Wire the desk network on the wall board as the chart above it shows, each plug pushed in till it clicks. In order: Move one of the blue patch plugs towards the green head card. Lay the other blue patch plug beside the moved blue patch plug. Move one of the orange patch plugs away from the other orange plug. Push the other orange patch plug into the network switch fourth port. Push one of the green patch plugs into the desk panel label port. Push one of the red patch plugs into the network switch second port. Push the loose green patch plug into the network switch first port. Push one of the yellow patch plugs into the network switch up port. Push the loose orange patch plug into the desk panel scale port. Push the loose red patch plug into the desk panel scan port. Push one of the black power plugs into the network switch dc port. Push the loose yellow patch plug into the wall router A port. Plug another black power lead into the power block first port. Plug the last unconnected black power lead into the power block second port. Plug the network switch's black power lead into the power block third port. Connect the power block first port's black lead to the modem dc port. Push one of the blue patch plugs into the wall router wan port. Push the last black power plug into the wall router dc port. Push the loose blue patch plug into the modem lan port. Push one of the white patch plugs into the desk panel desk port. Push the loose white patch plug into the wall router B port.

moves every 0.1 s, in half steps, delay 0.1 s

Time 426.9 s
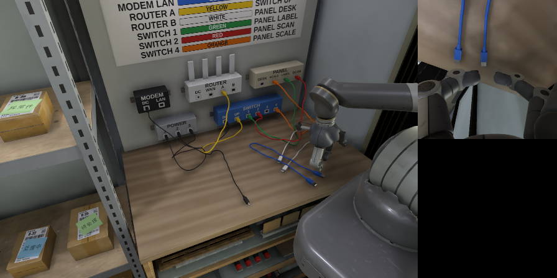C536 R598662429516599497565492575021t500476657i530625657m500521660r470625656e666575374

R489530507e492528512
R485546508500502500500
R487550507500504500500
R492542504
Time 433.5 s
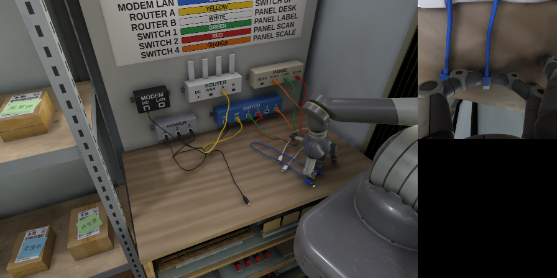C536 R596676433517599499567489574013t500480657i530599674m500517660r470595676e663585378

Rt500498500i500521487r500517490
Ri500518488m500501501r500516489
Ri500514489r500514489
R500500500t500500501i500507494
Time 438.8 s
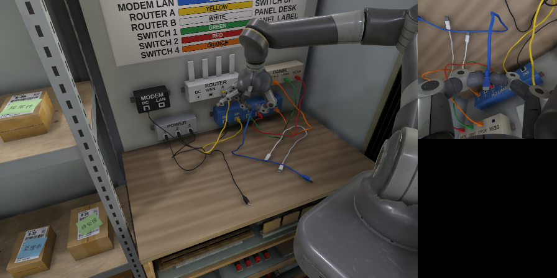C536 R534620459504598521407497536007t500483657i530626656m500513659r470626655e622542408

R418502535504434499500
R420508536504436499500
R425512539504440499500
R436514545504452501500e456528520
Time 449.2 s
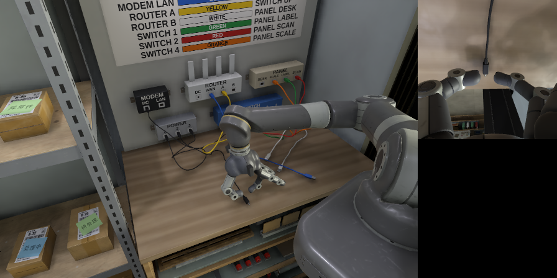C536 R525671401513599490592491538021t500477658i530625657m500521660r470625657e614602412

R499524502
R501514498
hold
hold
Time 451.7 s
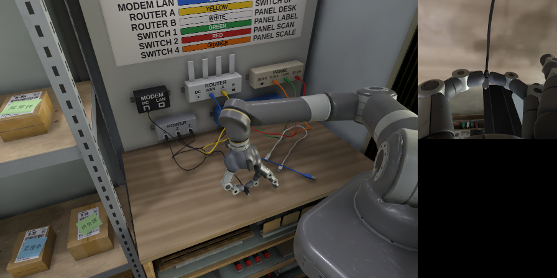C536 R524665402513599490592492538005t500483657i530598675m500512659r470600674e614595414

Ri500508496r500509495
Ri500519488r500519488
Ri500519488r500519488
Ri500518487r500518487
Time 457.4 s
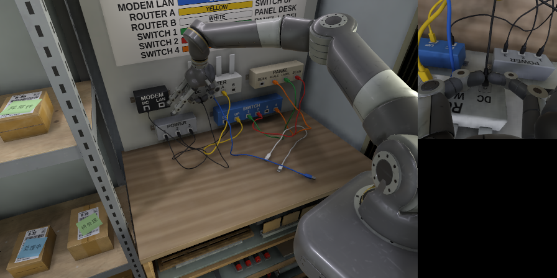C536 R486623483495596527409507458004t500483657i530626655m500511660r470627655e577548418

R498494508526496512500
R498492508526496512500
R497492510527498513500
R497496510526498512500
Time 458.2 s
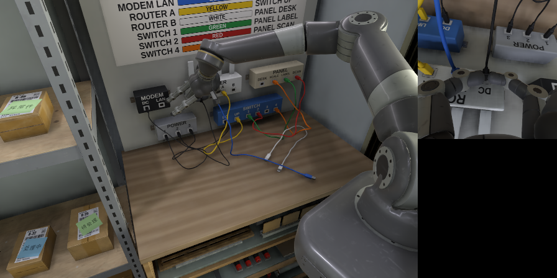C536 R486621484480582554409506458004t500483658i530626655m500511660r470627655e592548418

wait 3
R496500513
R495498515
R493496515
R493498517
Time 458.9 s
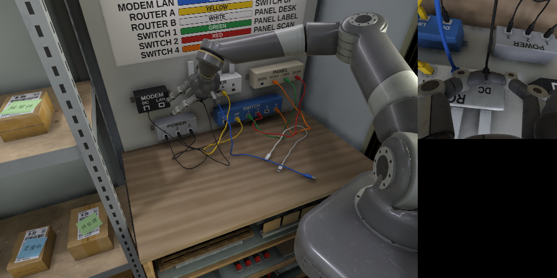C536 R486621484480582554409506458004t500483657i530626655m500511660r470627655e592549418

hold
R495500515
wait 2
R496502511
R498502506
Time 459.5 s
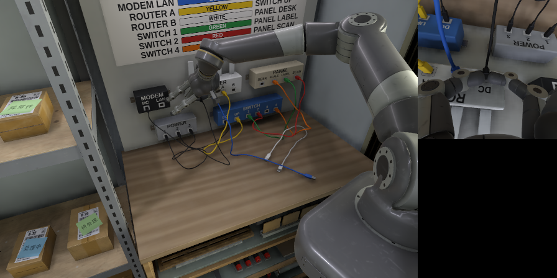C536 R486621485480582554409506458005t500483657i530626655m500511660r470627655e592549418

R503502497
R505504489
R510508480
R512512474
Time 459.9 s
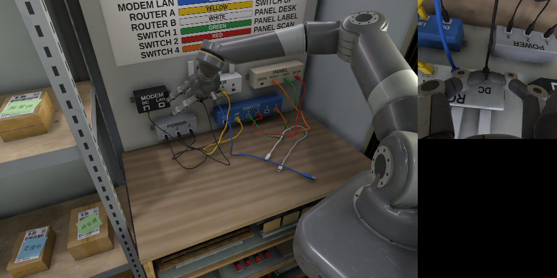C536 R486622484480581555410506458004t500483658i530626655m500511660r470627655e593548418

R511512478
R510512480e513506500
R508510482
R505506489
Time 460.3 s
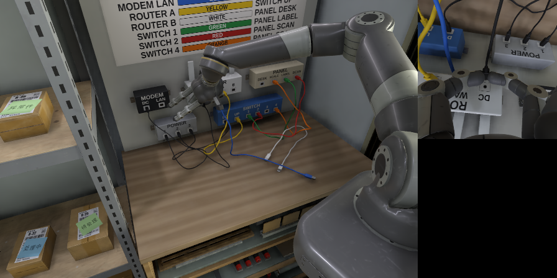C536 R489624479480581555409506458004t500483658i530626655m500511660r470627655e596548418

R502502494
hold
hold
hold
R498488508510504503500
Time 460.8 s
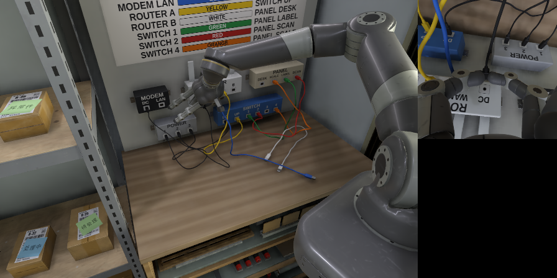C536 R489625477480581555410506458004t500483658i530626655m500511660r470627655e597548417

R494476513518506508500
R492482512515504507500
R496494513
R496500513
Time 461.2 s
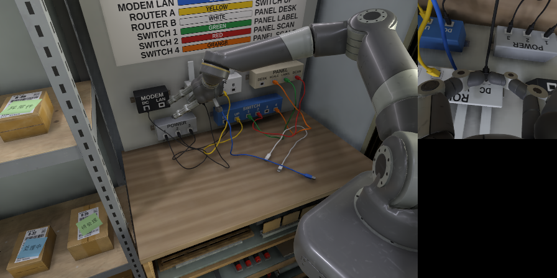C536 R488621480479575562408506461004t500483658i530626655m500511660r470627655e597547417

R495500509
R496500507
R496500505
R498498506
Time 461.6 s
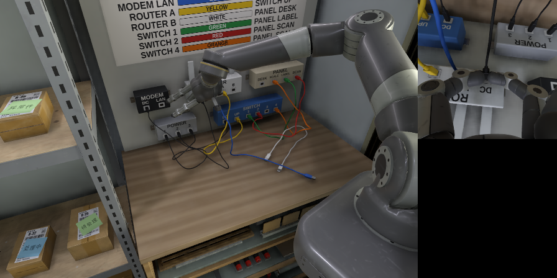C536 R487621482479575562408506461004t500483658i530626655m500511660r470627655e596547417

R498496506
R498496506
R498498506
R499500504
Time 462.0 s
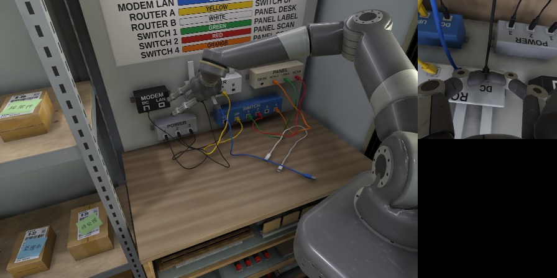C536 R487621484479575562408506461004t500483658i530626655m500511660r470627655e595547417

hold
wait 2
R498500506
R496500511e499512504
R495500515e499512504
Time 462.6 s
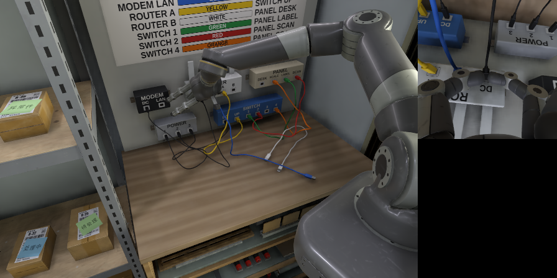C536 R487621484479575562408506461004t500483658i530626655m500511660r470627655e595547418

R494500519
hold
R495500515
R501498504
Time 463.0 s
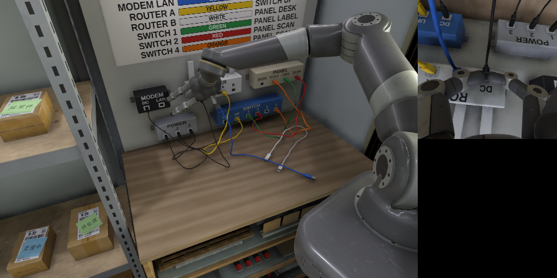C536 R486621484479576562408506461004t500483658i530626655m500511660r470627655e594549418

R503498497
R504500495
hold
hold
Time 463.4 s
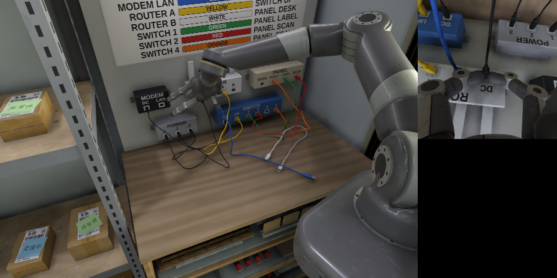C536 R487621484479575563408506461004t500483658i530626655m500511660r470627655e595548418

hold
R499498502
R498494506
R495496509
R495498511
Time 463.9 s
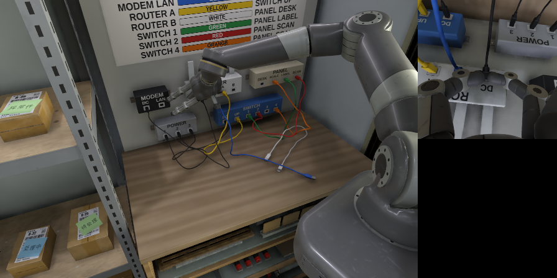C536 R487620484479575563408506461004t500483658i530626655m500511660r470627655e595548418

R494500513
hold
R493502515
R495504515
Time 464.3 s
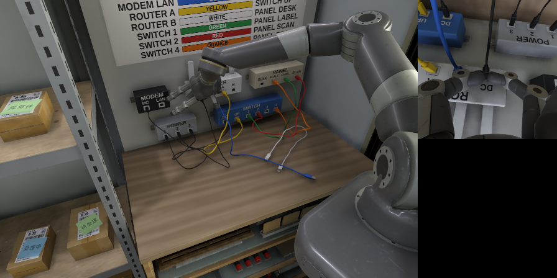C536 R487620484479575562408506462004t500483658i530626655m500511660r470627655e594548418

R495504515
R496504513
hold
R496500507
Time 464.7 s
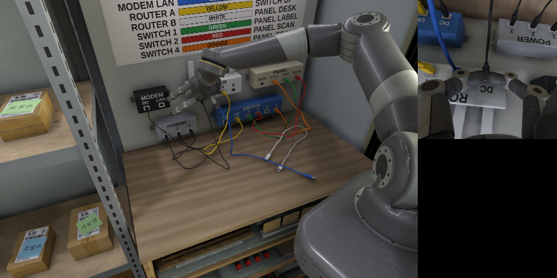C536 R486622485479575562408506461004t500483658i530626655m500511660r470627655e594548418

R498500508
R498500506
R501498498
R505494489
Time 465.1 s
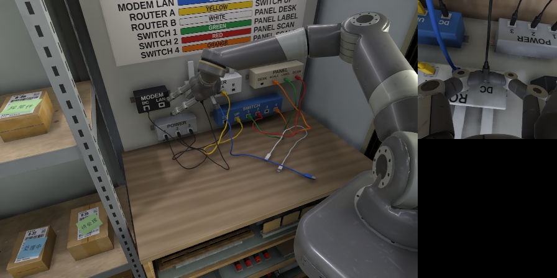C536 R486622486479575562408506461004t500483658i530626655m500511660r470627655e594548418

R505496489
hold
hold
hold
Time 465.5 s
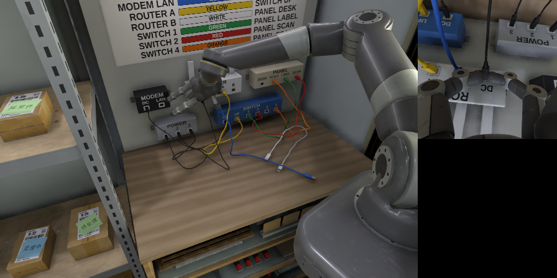C536 R487621484479575563408506461004t500482659i530626655m500509659r470627655e595547418

hold
hold
hold
hold
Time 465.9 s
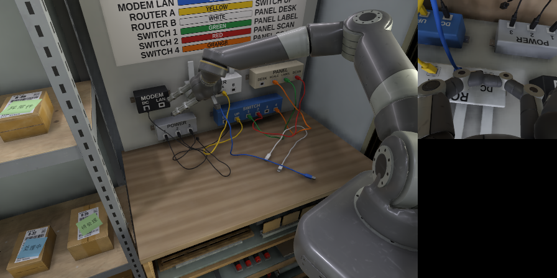C536 R487621484479575562408506461000t500484658i530626655m500502653r470627655e595547418

hold
hold
hold
hold
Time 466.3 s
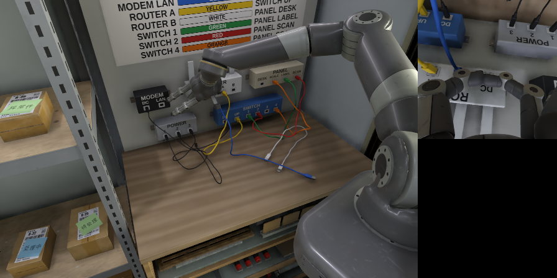C536 R487621484479575562408506461000t500484658i530626655m500502653r470627655e595547418

hold
hold
R502496494t500494500i500499502m500517507r500498502e506504500
R505494485t500492501m500519507
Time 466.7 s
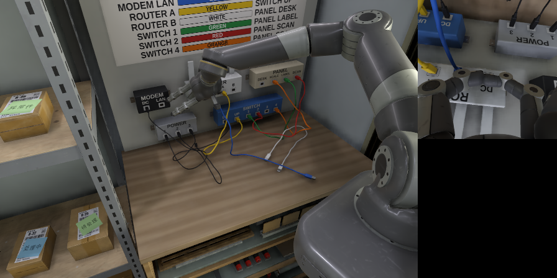C536 R487621484479575563408506461000t500484658i530626655m500502653r470627655e595547418

R509494471496500501500t500492501m500519507
R511496459488500498500t500495500
R510508442476500495500t500498500e505492497
R509518430464500493500e502502501
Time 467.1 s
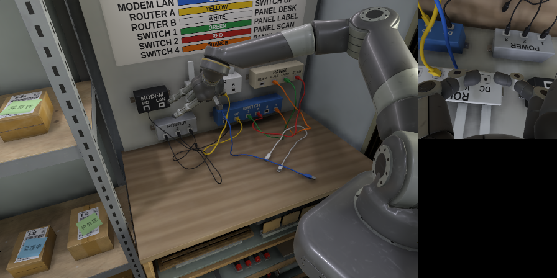C536 R489620476479579558408505461020t500477658i530624658m500521660r470625657e597546417

R508532421454500492500e497510503
R506538414449498490500e489518507
R503538417449496490500e484524510
R504534428452496491500e484528510
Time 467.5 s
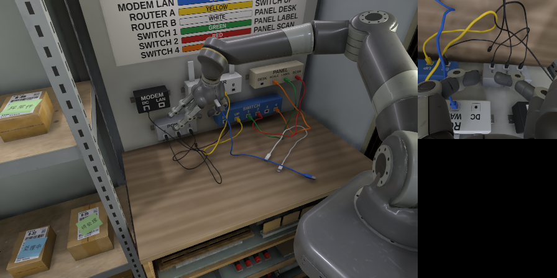C536 R491628457484595528409497459022t500476658i530624658m500521660r470625657e597548417

R504524447464496493500
R501516465476498495500
R499508483
R499504496496500501500
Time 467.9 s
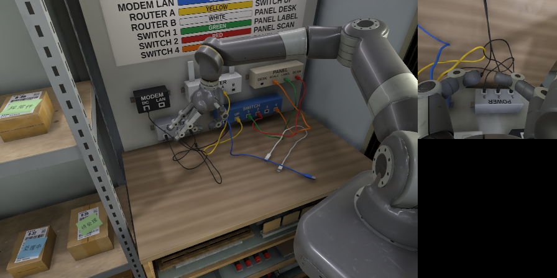C536 R491633447488599505409492459022t500476658i530624658m500521660r470625657e594552419

hold
hold
R513500498500494500500
R530502492502484501500
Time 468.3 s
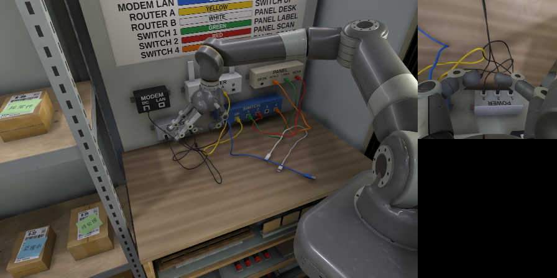C536 R491633446488599504410491458022t500476658i530624658m500521660r470625657e594552419

R554504488502474501500
R575506481502464501500e574498483
R588508479504456501500e591502476
R595510477503452503500
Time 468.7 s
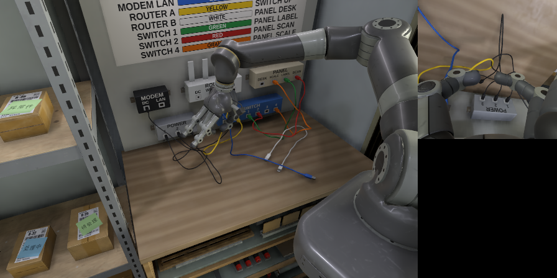C536 R505634443486599503422491438022t500476658i530624658m500521660r470625657e606551416

R591510478501454503500
R579508481500460500500
R557506486500470500500e552502474
R537504490500482500500
